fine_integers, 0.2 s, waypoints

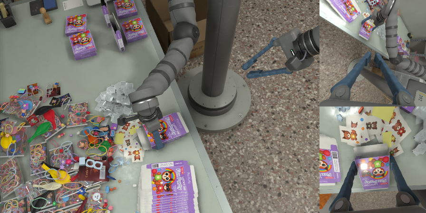R 612 -336 21, -1 2 -100, -92 -39 0, 101. L 567 -23 326, -16 -66 -73, -72 -44 55, 10. Camera 1079 -239 1013, -51 -6 -86, 2 100 -8
61204,-33641,2055,-26066,17292,368,10114,56735,-2329,32562,21780,-10129,1910,1044

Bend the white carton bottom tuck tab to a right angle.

61193,-33630,2049,-26057,17289,343,8800,56732,-2333,32563,21778,-10132,1909,1044
